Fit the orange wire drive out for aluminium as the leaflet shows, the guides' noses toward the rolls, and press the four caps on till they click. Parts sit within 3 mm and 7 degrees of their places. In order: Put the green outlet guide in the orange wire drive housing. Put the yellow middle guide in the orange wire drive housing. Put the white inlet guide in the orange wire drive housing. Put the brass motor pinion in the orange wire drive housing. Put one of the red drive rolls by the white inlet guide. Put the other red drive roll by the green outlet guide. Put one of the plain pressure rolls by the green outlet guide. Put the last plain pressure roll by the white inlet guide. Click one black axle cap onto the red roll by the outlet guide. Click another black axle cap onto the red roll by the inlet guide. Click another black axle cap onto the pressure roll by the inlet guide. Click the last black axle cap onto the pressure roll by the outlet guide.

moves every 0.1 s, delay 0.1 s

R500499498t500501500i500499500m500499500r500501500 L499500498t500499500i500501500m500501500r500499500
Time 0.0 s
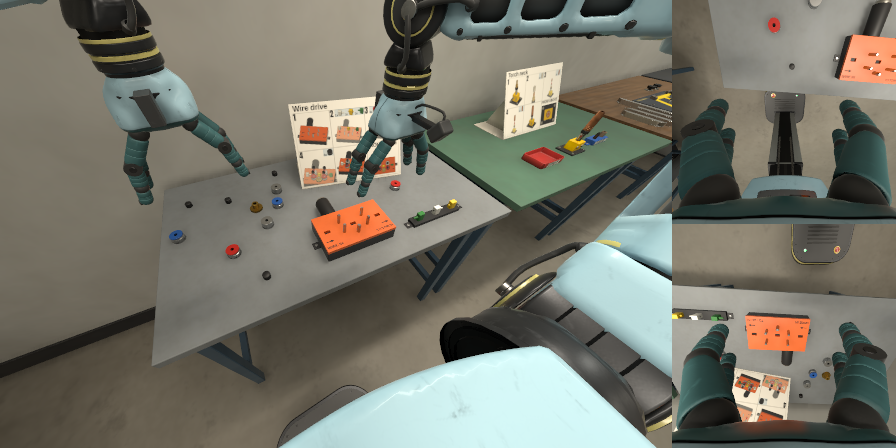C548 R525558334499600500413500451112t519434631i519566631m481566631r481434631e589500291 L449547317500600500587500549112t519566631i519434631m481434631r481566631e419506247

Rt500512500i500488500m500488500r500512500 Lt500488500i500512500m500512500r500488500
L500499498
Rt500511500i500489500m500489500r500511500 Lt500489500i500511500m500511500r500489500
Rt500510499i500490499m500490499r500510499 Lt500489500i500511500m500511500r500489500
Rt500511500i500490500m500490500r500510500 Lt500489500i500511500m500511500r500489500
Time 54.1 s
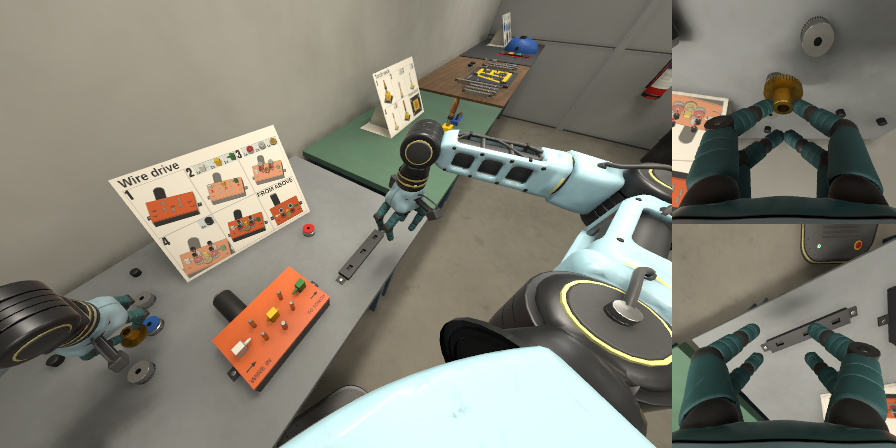C548 R539602340500600500413500452049t519467631i519532631m481532631r481468631e606549302 L400609282466590526440500420017t519516631i519482631m481493628r481507628e381559202

L572486506t500494498i500509497m500498501r500502501
L572489506500500499500t500495498i500507497m500496501r500504501e518506567
L573492505t500496499i500506498m500495502r500505502e523494570
L573495505t500497499i500505499m500495502r500505502e528482571
L573497504t500496499i500507498m500498501r500502501e535472571
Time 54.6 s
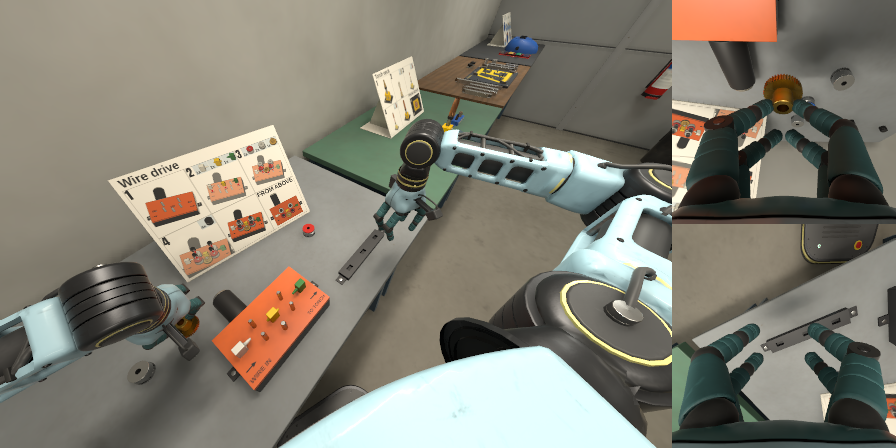C548 R539602340500600500413500452049t519467631i519532631m481532631r481468631e606549302 L428604285466591525440500420018t519516632i519482631m481490629r481510629e385563226

L572500504t500495498i500508497r500500499e541464568
L570502504m500501499r500499499e548462563
L564503504t500496498e550461553
L558503503t500495498i500509497m500502499r500498500e549466543
L548504502t500492497i500513496m500505498r500495498e543475532
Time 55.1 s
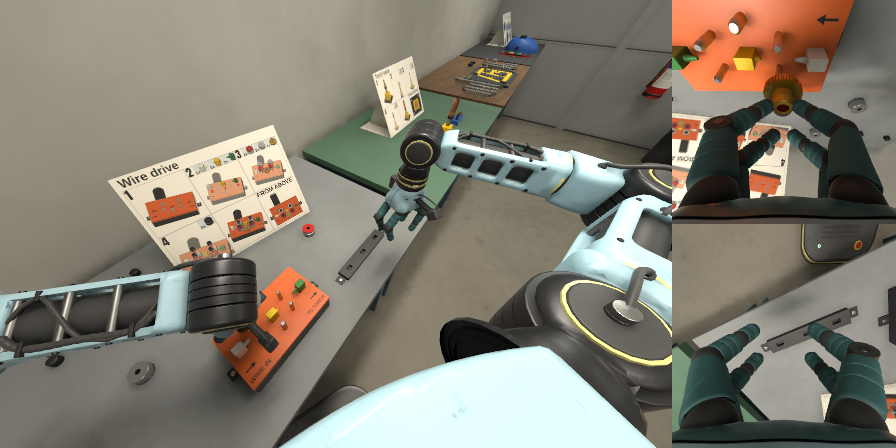C548 R539602340500600500413500452049t519467631i519532631m481532631r481468631e606549302 L456604288466590526440500420018t519516631i519482631m481489629r481511629e401550253

L538505501t500489496i500516494m500508497r500492497e536482523
L524506500i500517494m500508497r500492497e525487514
L513508500i500515494m500505498r500495498e513491507
L505506499t500491497i500514495m500502499r500498499e507494503
Lt500492497i500513495m500501499r500500499
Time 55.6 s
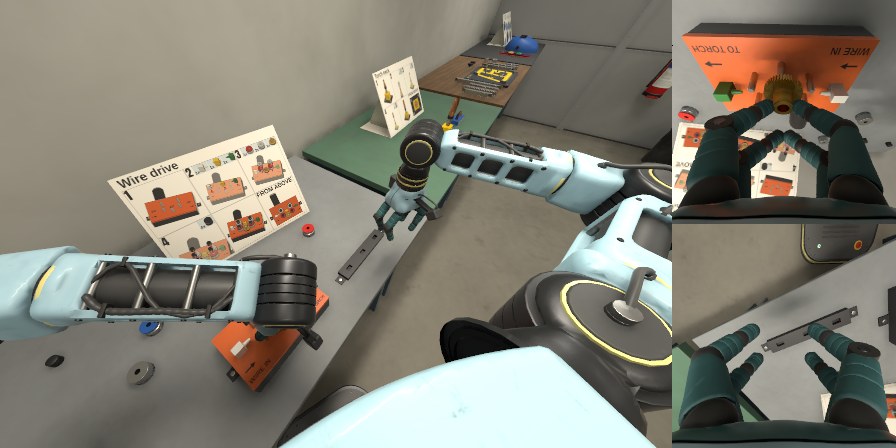C548 R539602340500600500413500452049t519467631i519532631m481532631r481468631e606549302 L470606289466591525440500420016t519515631i519483631m481494628r481506627e414542262

Li500512496m500499500r500501500
Lt500493497i500511496
hold
Lt500492497i500513495m500502499r500498499
Lt500490496i500515494m500504498r500496498
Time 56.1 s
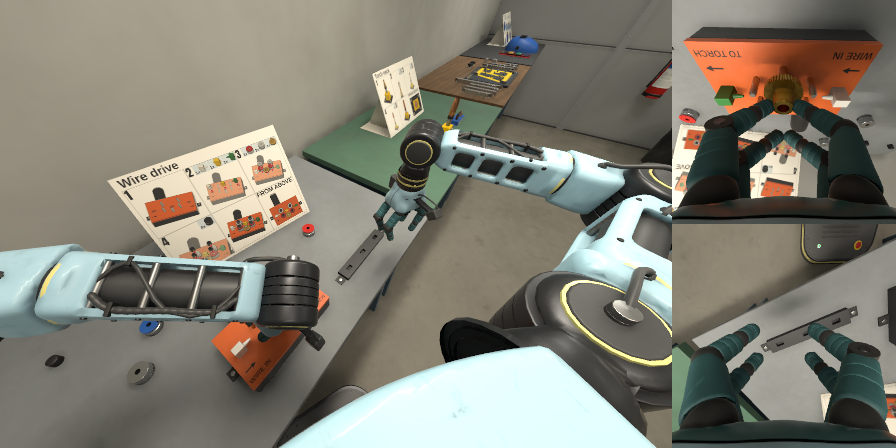C548 R539602340500600500413499452049t519467631i519532631m481532631r481468631e606549302 L470607289466591525440500420017t519516631i519483631m481492628r481508627e415541262

Lt500489496i500517493m500506498r500494498
Lm500506498
Lt500489496i500518493r500495498
Li500517493m500505498
L499499498
Lt500490497i500515494m500503499r500497499
hold
L499500498t500491497m500502499
Li500514495r500498499
Lt500492497i500513495m500501499r500499499
Li500512496m500500499r500500499
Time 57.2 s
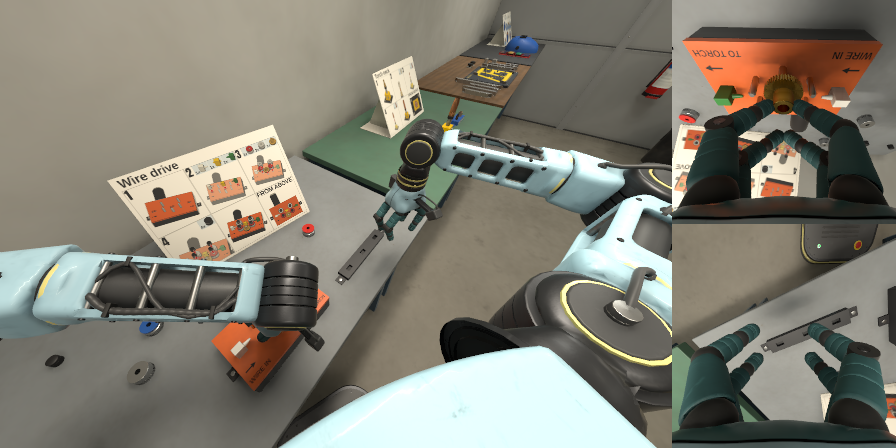C548 R539602340500600500413499452049t519467631i519532631m481532631r481468631e606549302 L470608289467591525440500420017t519516631i519483631m481493628r481507628e415542262

Lt500493498i500511496m500499500r500501500
hold
Lt500492497i500513495m500502499r500498499
Lt500491497i500514495
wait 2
L500500499
L501501500
L501503500
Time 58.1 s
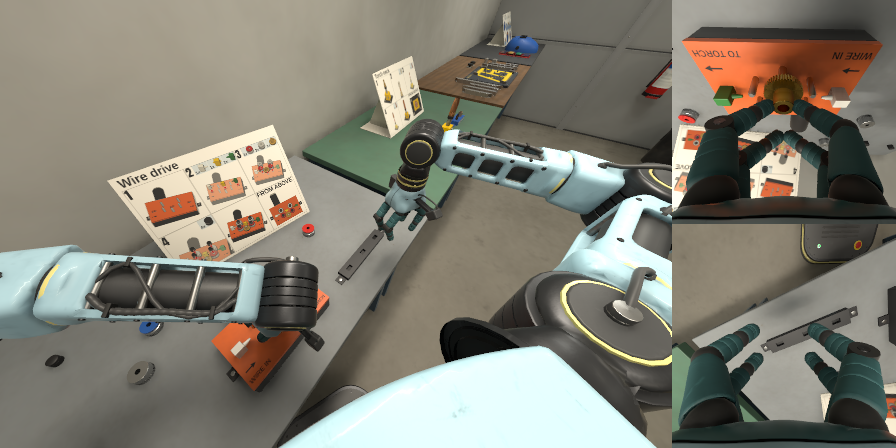C548 R539602340500600500413500452049t519467631i519532631m481532631r481468631e606549302 L470608289467591525440500420017t519516631i519483631m481493627r481507627e415542262

L501505499
L500506499
L500507499
L499510499
L500515498
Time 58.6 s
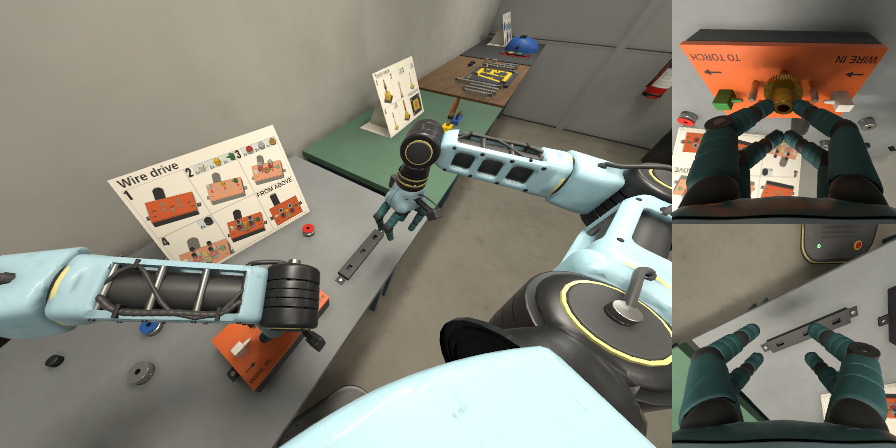C548 R539602340500600500413500452049t519467631i519532631m481532631r481468631e606549302 L470610289466591525440500420017t519516631i519483631m481493627r481507627e415543263

L500518498
L500519498
L499515499
L499511498
hold
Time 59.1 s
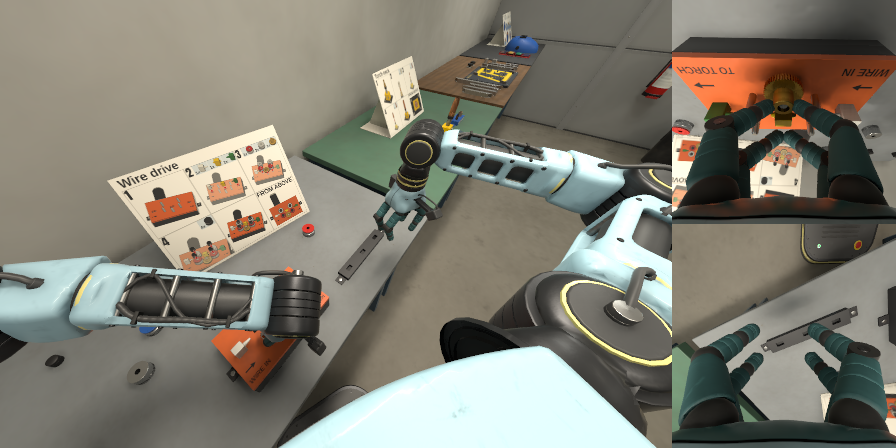C548 R539602340500600500413499452049t519467631i519532631m481532631r481468631e606549302 L470617289466591525440500420017t519516631i519483631m481493627r481507627e416546263

L499503499t500493498i500510497
Lt500498499i500504499m500501500r500499500
Lt500501500i500499500m500499500r500501500
Lt500503500i500497500m500497500r500503500
Lt500505500i500495500m500494500r500506500
Lt500507500i500494500m500490502r500510502
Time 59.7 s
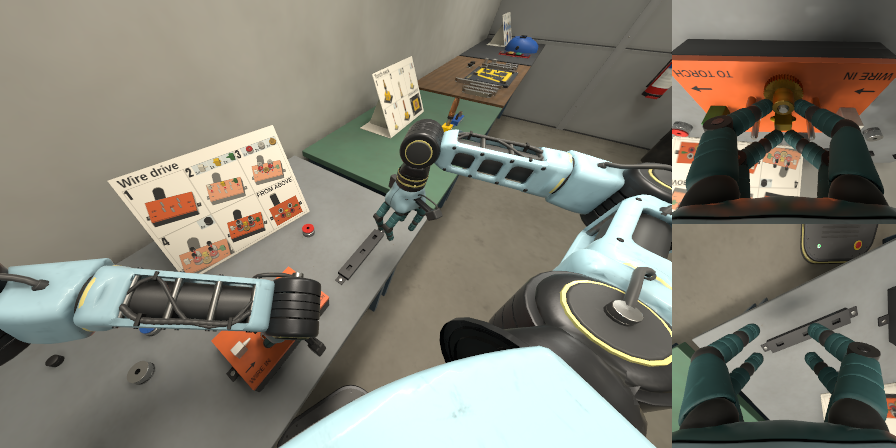C548 R539602340500600500413500452049t519467631i519532631m481532631r481468631e606549302 L470618289467591525440500420021t519518631i519481631m481491627r481509627e416547263

Lt500504500i500497500m500489503r500511503
Li500499500m500491503r500509503
Lm500494502r500506502
Lm500496501r500504501
hold
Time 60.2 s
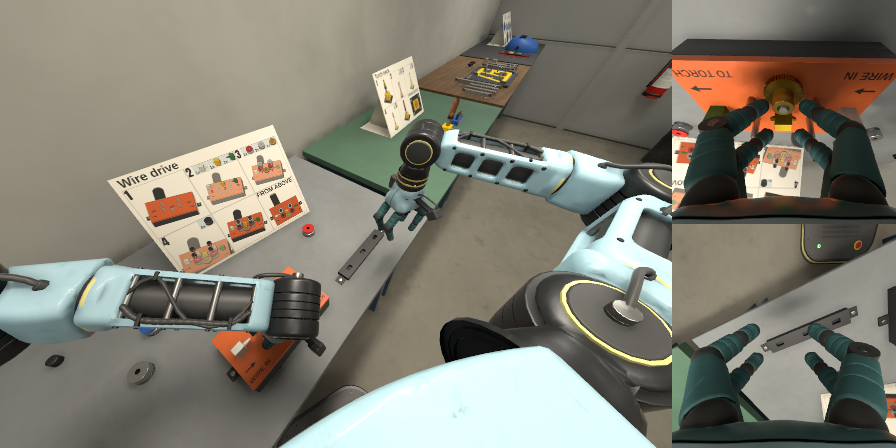C548 R539602340500600500413499452049t519467631i519532631m481532631r481468631e606549302 L470618289467591525440500420030t519523631i519477631m481479631r481521630e416547263

hold
L500499498
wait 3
L498486499500501500500
L493475500500503500500
L477472503500509500500
L459479505500516500500
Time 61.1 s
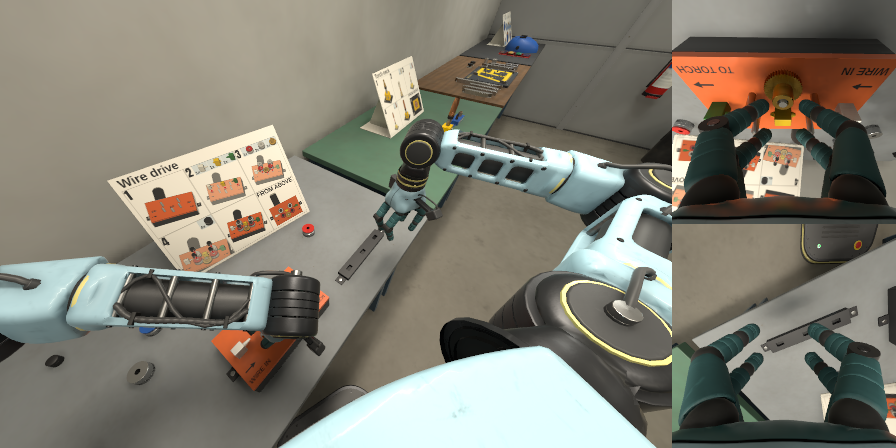C548 R539602340500600499413499452049t519467631i519532631m481532631r481468631e606549302 L470615289467591526439500420030t519523631i519477631m481478631r481522630e415545263

L443487507501521501500
L435493508501524501500t500506500i500495500m500493501r500507501e442485445
L433495509501525501500t500510500i500491500m500490501r500511501
L433496509501526501500i500491500
L433496507501526501500m500494500r500506500
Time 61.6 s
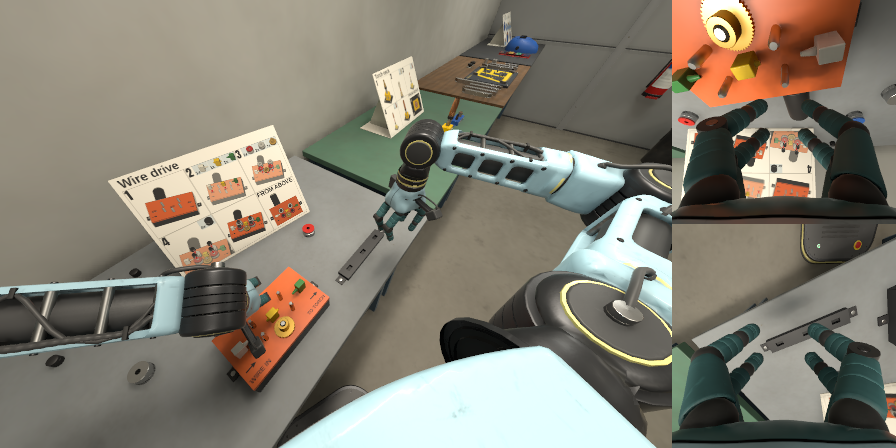C548 R539602340500600500413499452049t519467631i519532631m481532631r481468631e606549302 L450610293475591534421501439038t519528631i519474631m481474631r481527631e396539246

L432497504501526501500
L431498498501526500500
L432499491501526500500
L435502479501526501500
L441503469501525501500
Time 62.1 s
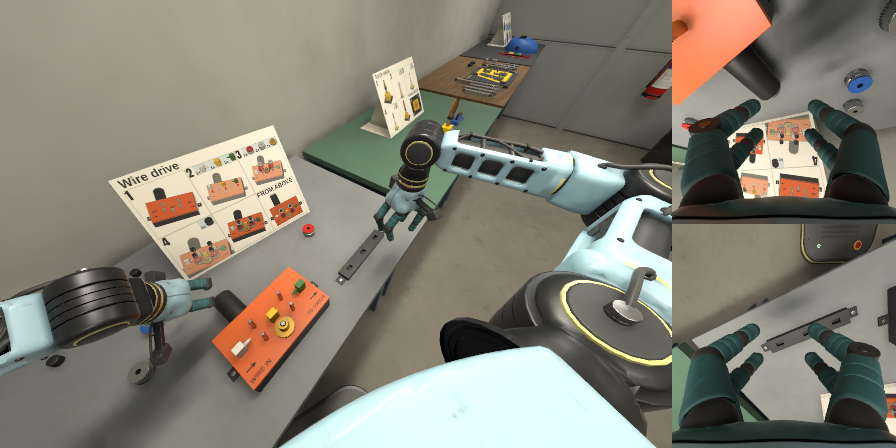C548 R539602340500600499413499452049t519467631i519532631m481532631r481468631e606549302 L424609294489590541404501471049t519533631i519468631m481468631r481532631e381541215

L450506457501525501500
L459508448501525501500
L469510441501526501500
L478510437501526501500
L484511435501526501500e539527426
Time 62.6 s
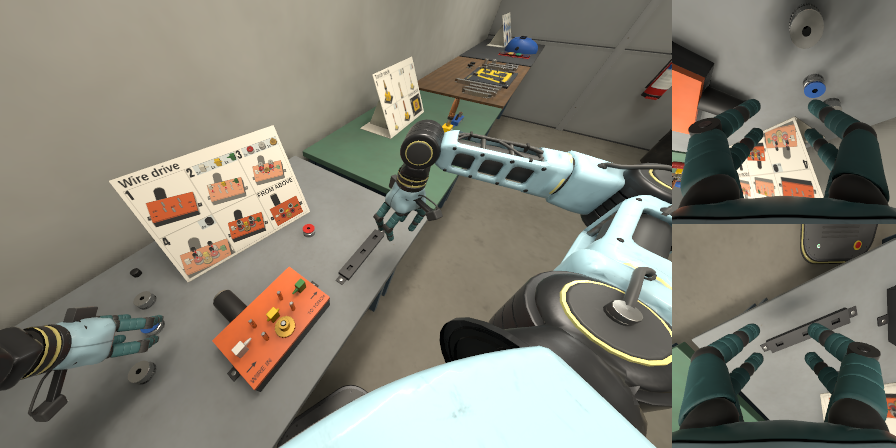C548 R539602340500600500413499452049t519467631i519532631m481532631r481468631e606549302 L405611278503590544400501505049t519533631i519468631m481468631r481533631e383549181

L489511434500526500500
L491512434500526500500
L493512434500526500500
L493511436500525500500
L493511441500523500500e540507468
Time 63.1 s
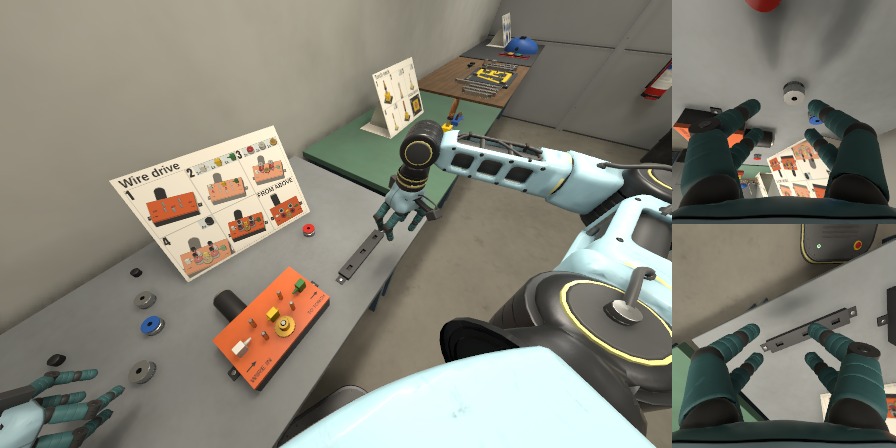C548 R539602341500600500413500452049t519467631i519532631m481532631r481468631e606549303 L400616253518589542408500539049t519533631i519468631m481468631r481533631e401558155

L495515453499519500500e529505478
L496519467499513500500
L498520481499508500500
L499516491
L500510496
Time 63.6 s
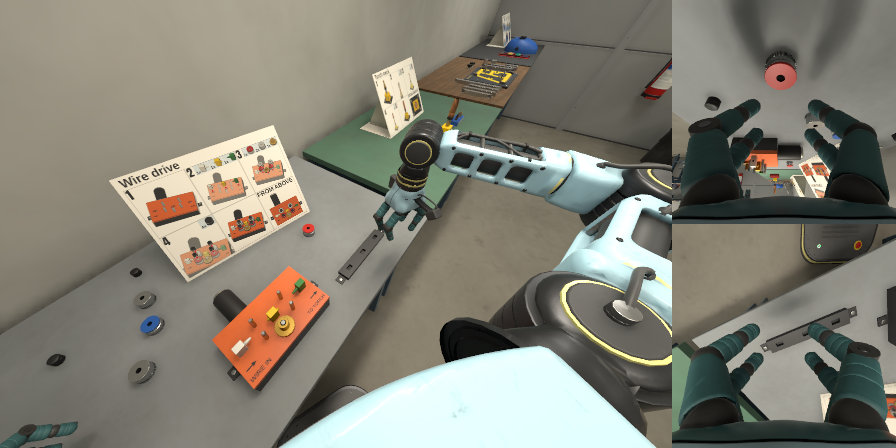C548 R539602341500600500413500452049t519467631i519532631m481532631r481468631e606549303 L398622236527589537419500559049t519533631i519468631m481468631r481533631e412560146

hold
hold
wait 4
L501500500
hold
hold
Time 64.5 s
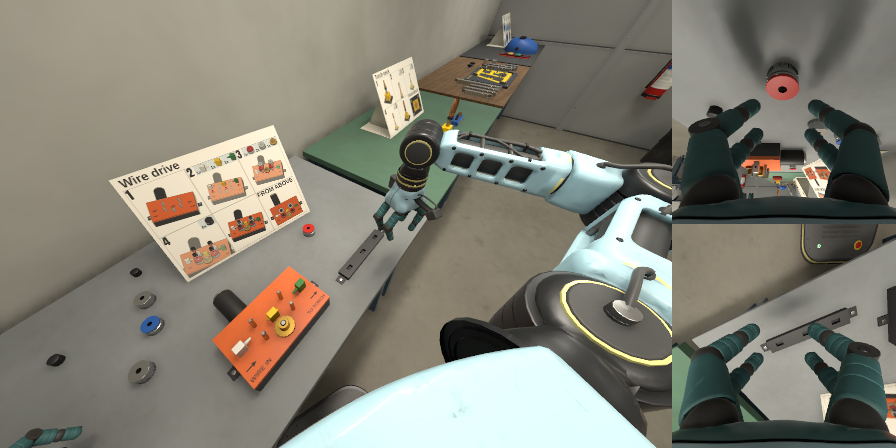C548 R539602341500600500413500452049t519467631i519532631m481532631r481468631e606549303 L398624235527589536420500560049t519533631i519468631m481468631r481533631e412560146

hold
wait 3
L501507499
L502515498
L502519498
L501518498t500494500i500506500m500506500r500494500
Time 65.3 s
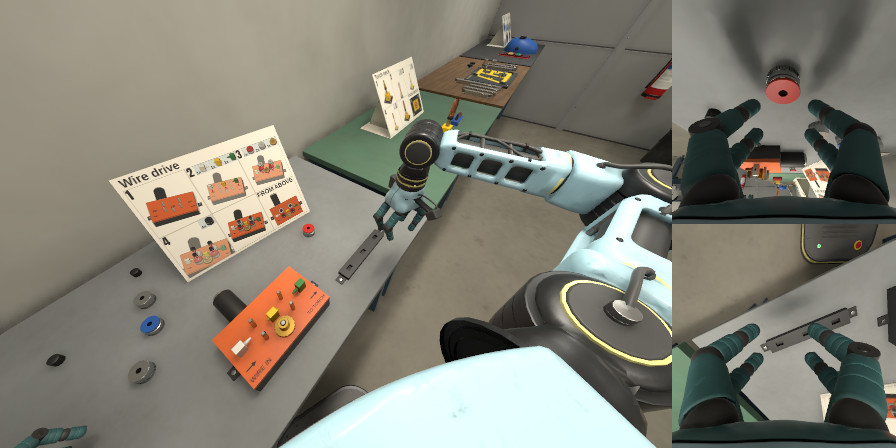C548 R539602341500600500413500452049t519467631i519532631m481532631r481468631e606549303 L398627235527589536420500560049t519533631i519468631m481468631r481533631e411559146

L501513498t500488500i500512500m500512500r500488500
L500509499t500488500i500512500m500512500r500488500
Lt500497499i500505499m500505499r500495499
Lt500494498i500510497m500508497r500492497
Lt500489496i500518494m500514495r500486495
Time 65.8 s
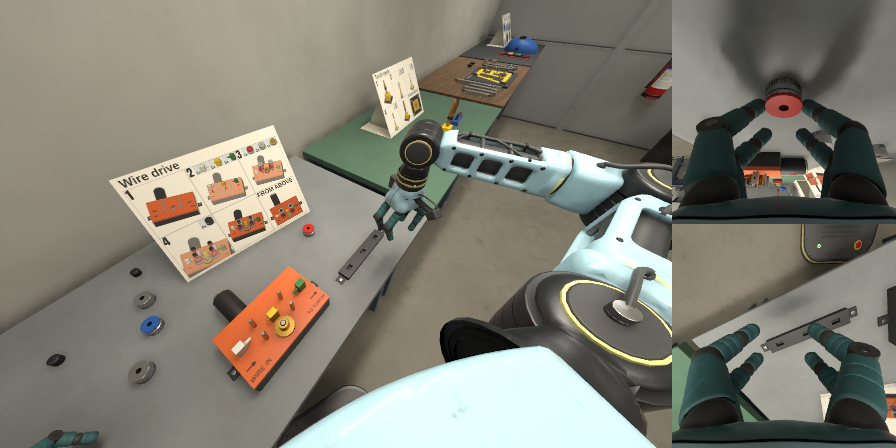C548 R539602341500600500413500452049t519467631i519532631m481532631r481468631e606549303 L398631235527589536420500560035t518525631i519474632m481478631r481522631e410559147

Lt500487496i500520493m500516494r500485494
Lt500485496i500522493m500514495r500486495
Li500522493r500492497
Lm500503499r500496499
Lr500498500
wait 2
L501490499500498500500e506503496
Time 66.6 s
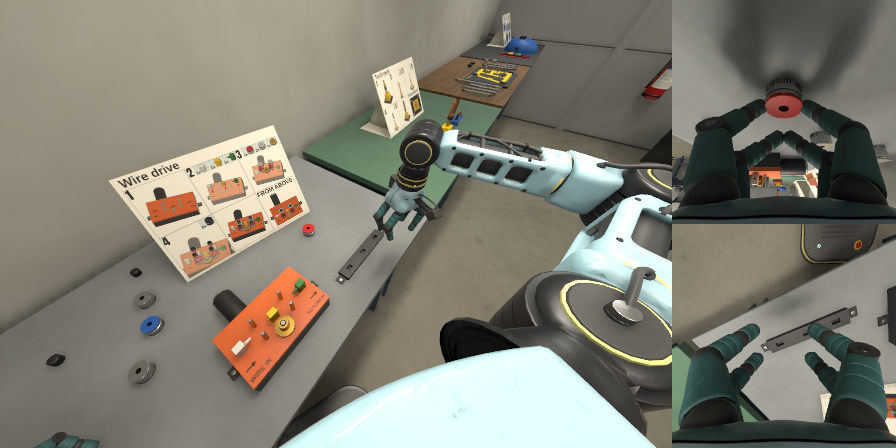C548 R539602341500600500413500452049t519467631i519532631m481532631r481468631e606549303 L398631235527589536420500560033t518524631i519475631m481493626r481507626e410559147

L501479500500495500500e510503494
L500469504500488501500e513503492
L500465508500482500500e512502493
L500467514500477500500e506501497
L499471520501475500500e499500502
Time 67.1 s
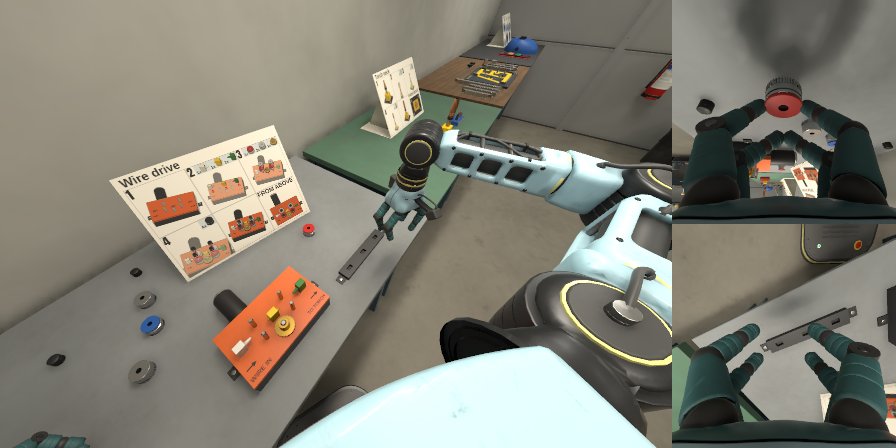C548 R539602341500600500413500452049t519467631i519532631m481532631r481468631e606549303 L398623237522589539413500549033t518524631i519475631m481493626r481507626e413560145

L498477525501475500500e491500506
L497481530501475500500e483500511
L497485532501474500500e477499517
L496487534500474500500e471497521
L497488534501474500500
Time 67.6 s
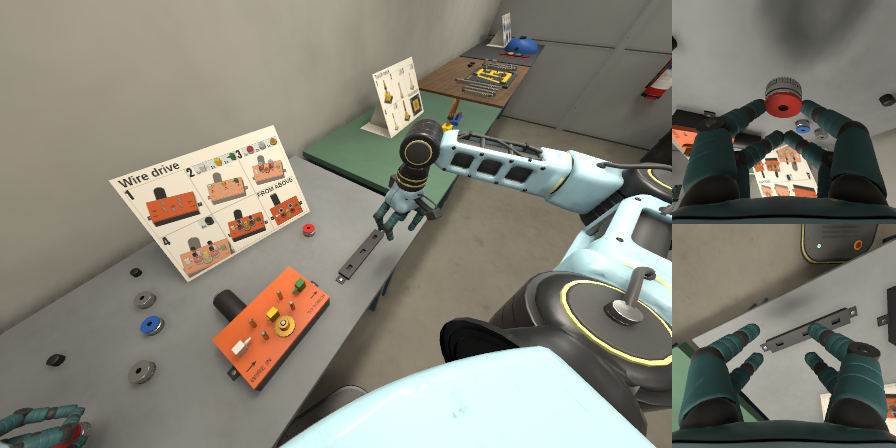C548 R539602341500600500413500452049t519467631i519532631m481532631r481468631e606549303 L396614248507589544401500517033t518524631i519475631m481493626r481507626e410560148

L497489535501474500500
L497489535501474500500
L498489535501474500500
L499489534501474500500
L501489534501474500500
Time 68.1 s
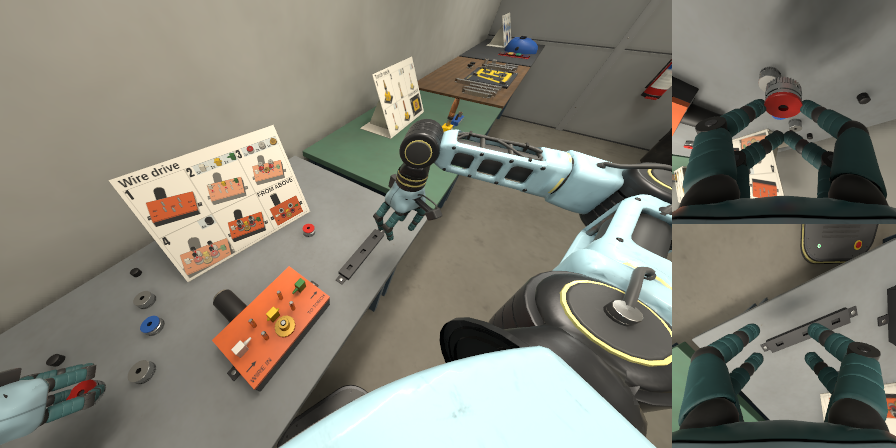C548 R539602341500600500413500452049t519467631i519532631m481532631r481468631e606549303 L394611262491589544402500482033t518524631i519475631m481493626r481507626e396556159

L505489534501474500500
L509489534501474500500
L515489532501474500500
L520490529501474500500e482474566
L526492525501474500500
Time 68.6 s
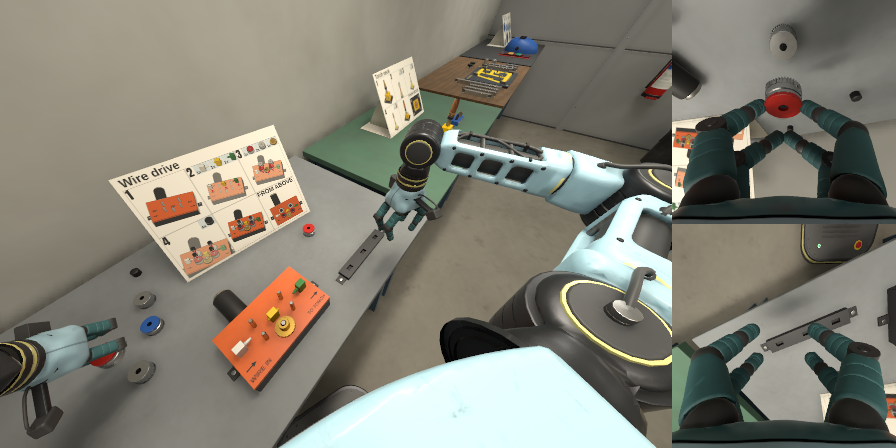C548 R539602341500600500413500452049t519467631i519532631m481532631r481468631e606549303 L397607275477589539414500449033t518524631i519475631m481493626r481507626e384549180

L530493521501474500500
L533494516500474500500
L535495512500474500500
L537497508500474500500
L538498505501474500500
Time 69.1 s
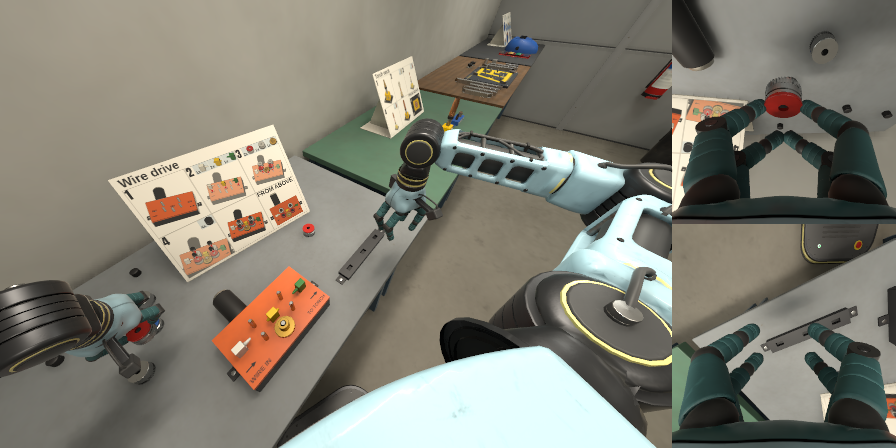C548 R539602340500600500413500452049t519467631i519532631m481532631r481468631e606549302 L408604282464589528437499422033t518524631i519475631m481493626r481507626e381539206

L538499502501474499500
L538499500500474499500
L538499498500474499500
L537500497500475500500
L537500496500475500500e526499546
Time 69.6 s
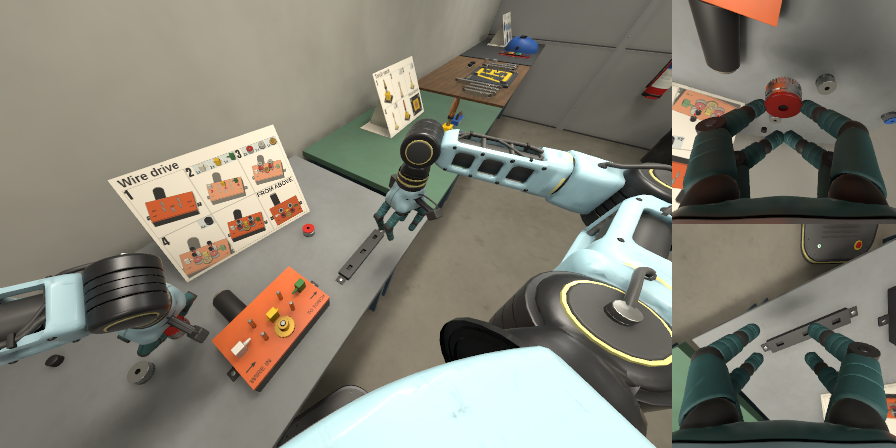C548 R539602340500600500413500452049t519467631i519532631m481532631r481468631e606549302 L423604283457589514468500405033t518524631i519475631m481493626r481507626e386537229

L537501496501475500500
L537501495501474500500e529499540
L537501495500474499500e529494535
L537501495500474499500e531494533
L536500495500474499500e530496529
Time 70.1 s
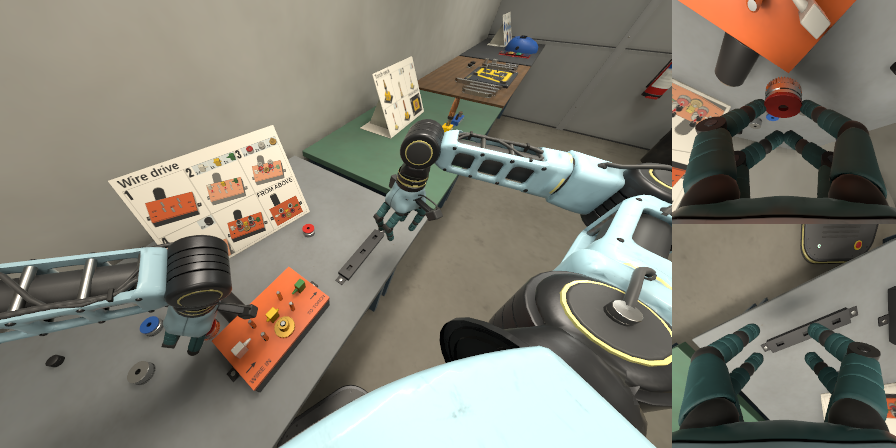C548 R539602340500600500413500452049t519467631i519532631m481532631r481468631e606549302 L437605282454589499503500400033t518524631i519475631m481493626r481507626e396536246

L536500495501474500500e530493526
R500499498 L536500495500474500500e531493524
L536500495501474500500
L536501495500475499500
L534502495501477499500
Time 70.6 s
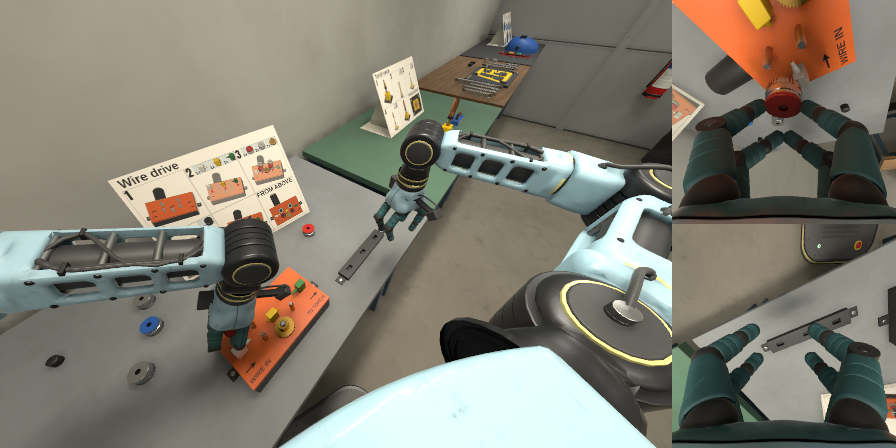C548 R539602340500600500413500452049t519467631i519532631m481532631r481468631e606549302 L451605280457589483537500407033t518523631i519475631m481493626r481507626e408534256

L531504495500479499500
L522506496
L513508497500492500500
L505506498
hold
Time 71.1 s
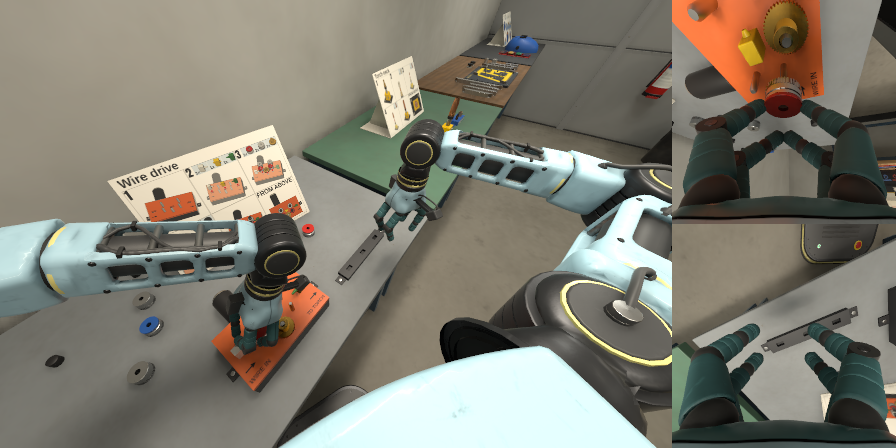C548 R539602340500600500413500452049t519467631i519532631m481532631r481468631e606549302 L461608279462589474557500418033t518523631i519475631m481493626r481507626e415537262

Lt500487496i499523492
L500500498501500499500
hold
hold
hold
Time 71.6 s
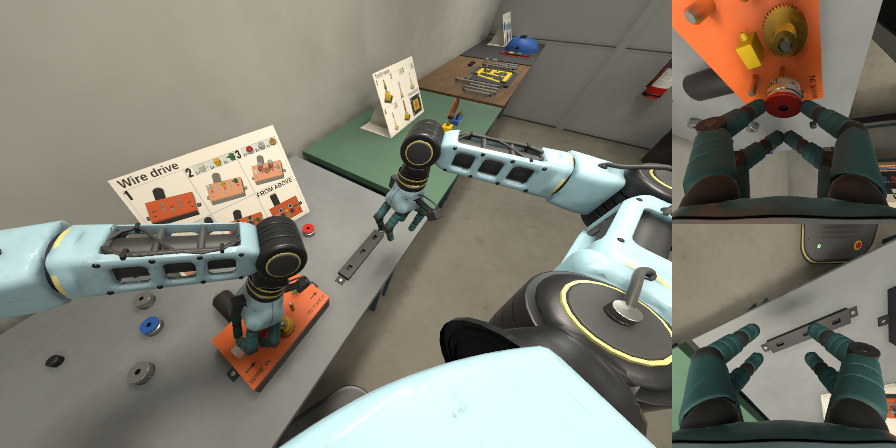C548 R539602340500600500413499452049t519467631i519532631m481532631r481468631e606549302 L462609279463589474557500418033t518524631i519475631m481493626r481507626e416537262

hold
hold
L499499498
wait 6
L499500499
L499500500
L499502500
L499503499
L500504499
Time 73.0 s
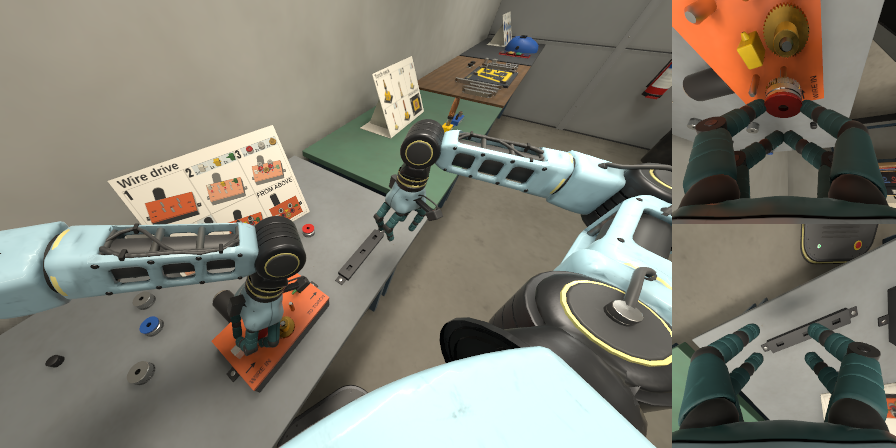C548 R539602340500600500413500452049t519467631i519532631m481532631r481468631e606549302 L461609279463589474557500418033t518524631i519475631m481493626r481507626e415538262

L500505499
L500508499
L499511498
L499513498
L499514498
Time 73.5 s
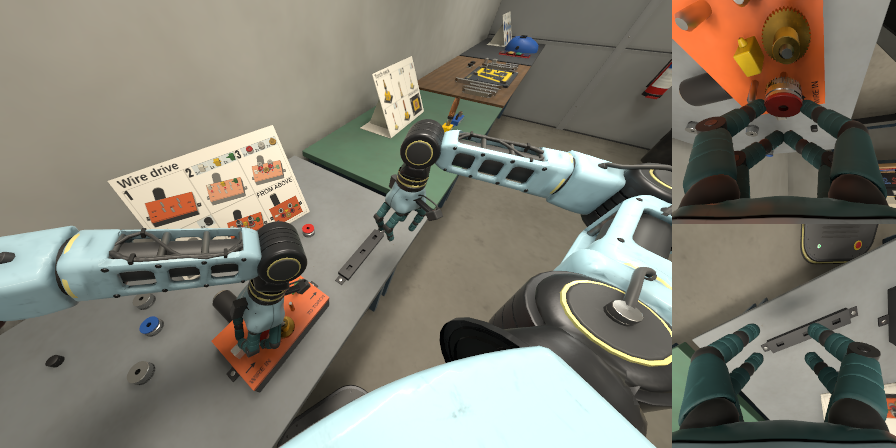C548 R539602340500600500413499452049t519467631i519532631m481532631r481468631e606549302 L461612279463589474557500418033t519524631i519475631m481493626r481507626e416539262

L500514499
L500514498
L499512498
L499509498
L499506498
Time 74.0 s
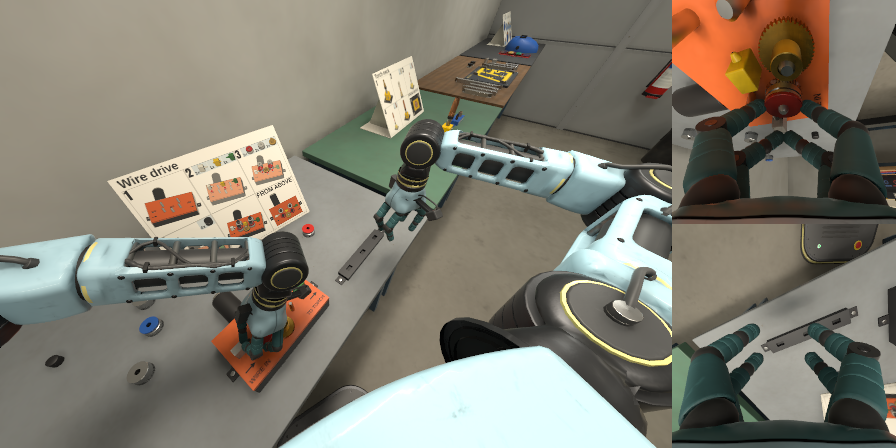C548 R539602340500600500413499452049t519467631i519532631m481532631r481468631e606549302 L461618279463589474557500418033t519524631i519475631m481493626r481507626e416542263

L499503498500500500500t500490497i499518494
Lt500497500i500506499m500501500r500499500
Lt500501500i500499500m500499500r500501500
Lt500503500i500497500m500497500r500503500
Lt500505500i500495500m500495501r500505501
Lt500508500i500493500m500484503r500516503
Lt500504500i500496500m500482504r500518504
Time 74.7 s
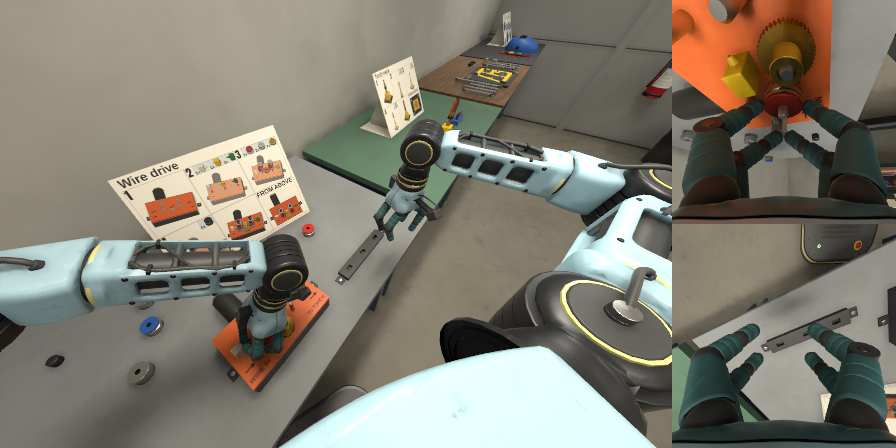C548 R539602340500600500413500452049t519467631i519532631m481532631r481468631e606549302 L461619279463589474557500418039t519527631i519472631m481491626r481509626e416543263

Lt500501500i500498500m500484504r500516504
Lm500490502r500510502
Lm500494501r500506501
hold
hold
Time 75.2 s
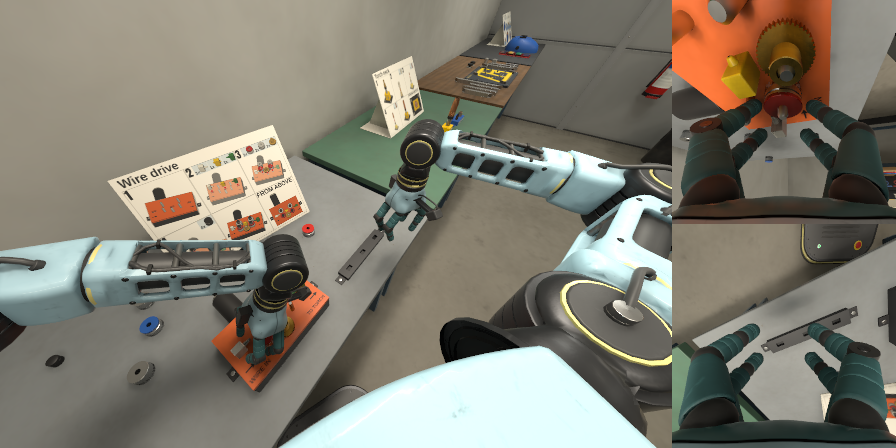C548 R539602340500600500413499452049t519467631i519532631m481532631r481468631e606549302 L461619279463589474557500418045t519530631i519469631m481472631r481528631e416543263

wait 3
Li500498500
hold
hold
R489501504502500501500 L499486499
R477504509504501501500 L496474498500502499500e495483495
R462507516507501503500 L488468495499509497500
R452509520509502504500e473502531 L478471492499516495500
R444511523511502505500 L470478488498521494500i500501500
